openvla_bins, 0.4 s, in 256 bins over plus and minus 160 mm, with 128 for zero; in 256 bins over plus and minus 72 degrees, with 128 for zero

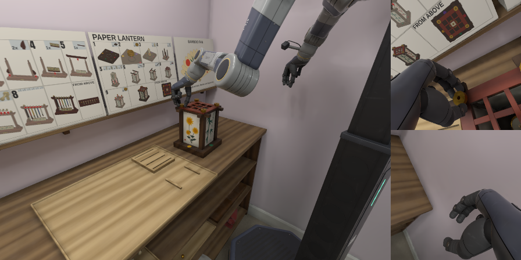R 452 -226 938, -3 91 42, 3 -42 91, 34, tips 15 23 125, 24 71 126, 6 71 125, -10 40 67, -21 39 60. L -64 -123 913, -2 91 41, 89 21 -41, 16, tips 16 -29 124, 24 -62 125, 6 -59 124, -10 -40 61, -21 -40 55. Base. Camera 498, 3 -91 -41

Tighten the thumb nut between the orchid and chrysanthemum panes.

128 128 128 128 128 128 90 128 128 128 128 128 128 128 128 128 128 128 128 128 128 128 128 128 128 126 176 150 0 128 123 125 127 132 126 128 129 128 128 128 126 127 128 126 128 128 128
